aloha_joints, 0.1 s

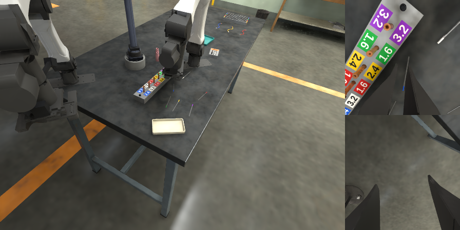R joints 0 24 76 80 87 -1, 398 -293 921, 2 5 -100, -2 100 5, 75. L joints 45 5 119 62 84 20, 188 128 846, -15 0 -99, 41 91 -6, 16. Camera 832 -151 1317, -63 29 -72, 35 93 8
[0.780, 0.080, 2.078, 1.090, 1.467, 0.343, 0.21, -0.002, 0.415, 1.320, 1.389, 1.523, -0.020, 1.00]

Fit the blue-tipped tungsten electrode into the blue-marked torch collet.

[0.746, 0.101, 2.088, 1.067, 1.473, 0.342, 0.21, -0.002, 0.415, 1.320, 1.389, 1.523, -0.020, 1.00]
